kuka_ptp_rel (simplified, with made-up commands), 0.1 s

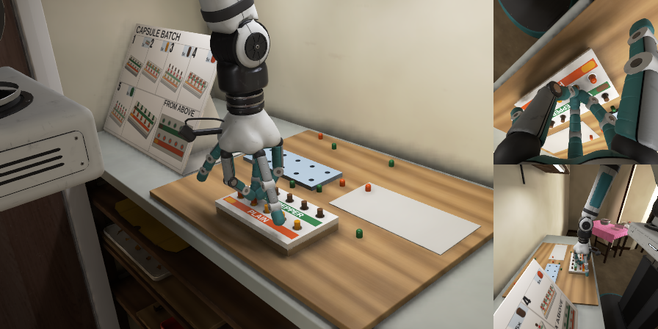R joints -2 34 130 0 16 1, 443 13 58, 1 0 -100, 100 0 1, 0, tips 0 -6 143, 105 -34 135, 6 7 144, -6 6 144, -104 -34 137. Torso joints 807. Base. Camera 2 -589 451, 53 74 -41, 79 -61 -8

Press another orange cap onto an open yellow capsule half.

PTP_REL {A1 -0.03, A2 -0.15, A3 -0.03, A4 0.01, A5 0.18, A6 0.03}
